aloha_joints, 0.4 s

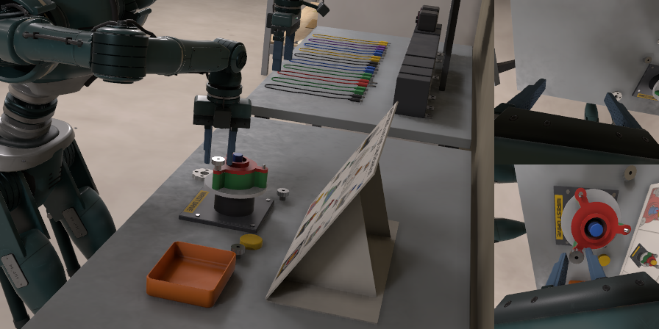R joints 98 29 -102 105 -85 80 147, 422 -84 957, -1 0 -100, 95 30 -1, 33. L joints 113 66 -102 101 -79 97 -145, 440 352 1062, 0 0 -100, 0 -100 0, 110. Torso joints 404. Base. Camera 841 -1533 1540, -22 90 -37, 96 27 8
[1.969, 1.153, -1.785, 1.763, -1.386, 1.688, -2.536, 1.00, 1.714, 0.511, -1.788, 1.840, -1.479, 1.401, 2.570, 0.30, 0.404, 0.000, 0.000, 0.000]

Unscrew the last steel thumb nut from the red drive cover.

[1.969, 1.153, -1.785, 1.763, -1.386, 1.688, -2.536, 1.00, 1.716, 0.512, -1.790, 1.839, -1.479, 1.396, 2.872, 0.13, 0.404, 0.000, 0.000, 0.000]
